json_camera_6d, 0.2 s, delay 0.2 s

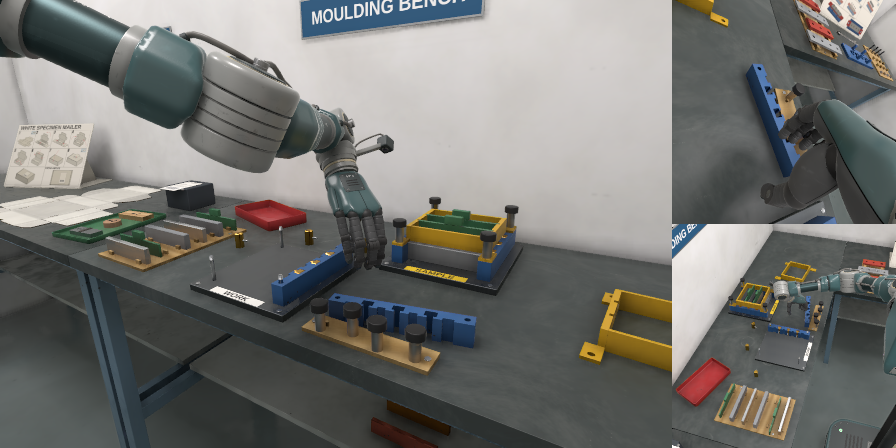R 49 49 681, 5 96 29, 35 26 -90, 58, tips 15 9 125, 21 81 126, 4 83 125, -13 81 122, -28 83 110. Base. Camera 347, -3 -95 -30
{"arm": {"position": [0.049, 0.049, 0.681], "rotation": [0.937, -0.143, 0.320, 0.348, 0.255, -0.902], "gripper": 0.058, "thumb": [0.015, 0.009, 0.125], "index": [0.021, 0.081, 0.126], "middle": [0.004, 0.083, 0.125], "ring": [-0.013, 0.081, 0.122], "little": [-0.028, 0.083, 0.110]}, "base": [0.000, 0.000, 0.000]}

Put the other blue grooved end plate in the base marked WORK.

{"arm": {"position": [0.087, 0.069, 0.620], "rotation": [0.999, -0.041, -0.020, -0.007, 0.300, -0.954], "gripper": 0.047, "thumb": [0.015, 0.014, 0.125], "index": [0.021, 0.077, 0.126], "middle": [0.003, 0.078, 0.125], "ring": [-0.013, 0.077, 0.122], "little": [-0.028, 0.078, 0.109]}, "base": [0.000, 0.000, 0.000]}
